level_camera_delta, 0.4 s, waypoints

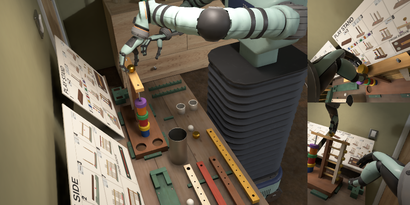R -73 672 1136, -27 71 -65, -85 -50 -19, 46, tips 12 10 105, 18 69 105, 4 68 105. L -137 574 903, 0 100 1, 75 -1 66, 32, tips 13 -17 105, 17 -61 106, 3 -62 105. Base. Camera 882, -6 64 77, 100 9 0

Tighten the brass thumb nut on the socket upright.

R500500500500500500499t500499500i500500500 L499499501498433500499t500500500i501500500m500499500 B500500500
